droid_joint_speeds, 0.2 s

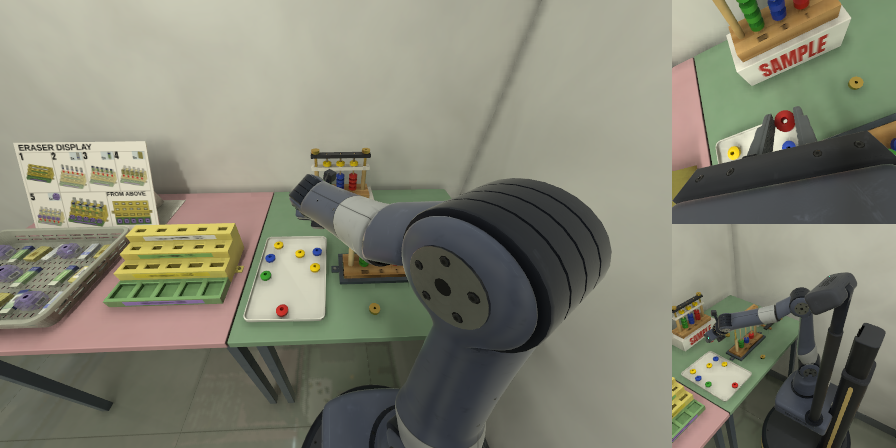R joints -29 17 90 -33 44 54, 545 170 119, 64 -8 -77, -13 -99 0, 29. Torso joints 304. Base. Camera 25 151 539, 76 -3 -65, -3 -100 0

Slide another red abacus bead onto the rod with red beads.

[0.44, -0.39, 0.05, 0.43, 0.08, -0.76, 0.78, 0.000, 0.000, 0.000, 0.00]
